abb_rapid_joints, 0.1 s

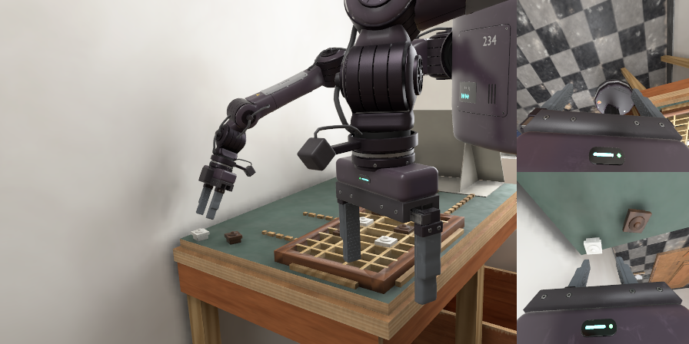R joints 90 47 -114 61 -40 15 87, 684 -349 102, 41 22 -88, -45 89 1, 49. L joints 136 56 -142 99 -75 22 143, 477 372 236, 0 0 -100, 31 -95 0, 110. Torso joints 760. Base. Camera 655 824 462, -10 -97 -22, -99 12 -8
T_ROB_R: MoveAbsJ [90.0,46.5,-114.3,61.3,-39.7,14.9,86.9], vmax, fine, tool0;
T_ROB_R: g_MoveTo 48.8;
T_ROB_L: MoveAbsJ [136.4,56.3,-142.3,99.1,-75.0,21.6,142.6], vmax, fine, tool0;
T_ROB_L: g_MoveTo 110.0;
Set_torso [760.3];
Set_base [0.0,0.0,0.0];

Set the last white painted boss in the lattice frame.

T_ROB_R: MoveAbsJ [86.8,43.5,-113.6,53.7,-36.7,17.6,85.8], vmax, fine, tool0;
T_ROB_L: MoveAbsJ [136.5,56.4,-142.3,99.3,-75.1,21.6,142.6], vmax, fine, tool0;
Set_base [-0.1,0.1,0.0];
